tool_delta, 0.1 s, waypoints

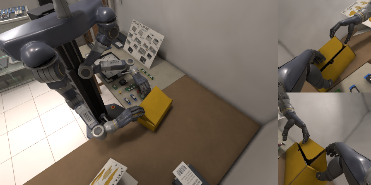R -16 688 385, 78 54 32, 42 -82 38, 68, tips 15 5 125, 21 88 125, 4 88 125, -13 89 122, -27 87 110. L 13 714 561, 29 82 -50, -40 57 71, 67, tips 15 -6 124, 22 -88 126, 4 -88 125, -12 -88 121, -27 -90 109. Base. Camera 805, -1 78 62, 100 2 0

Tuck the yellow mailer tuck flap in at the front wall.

R510490503502502503499t500501500i501498499m500500500r500500500l499503499 L502511510501502502499t500500500i500500500m500499500r499500500l500499500 B500500500
